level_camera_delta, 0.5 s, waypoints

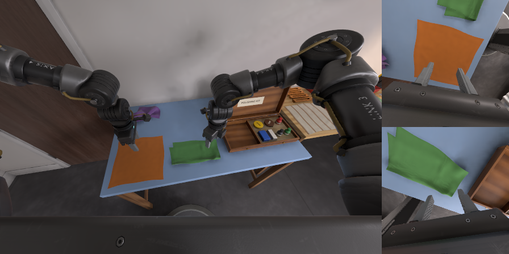R 103 524 330, 0 100 -1, 68 0 73, 59. L -248 497 302, 0 100 0, 18 1 -98, 56. Base. Head 0 52. Camera 648, 0 78 62, 100 0 0

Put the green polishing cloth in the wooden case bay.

R420580501500563500503 L500500500 B500500500 E500500
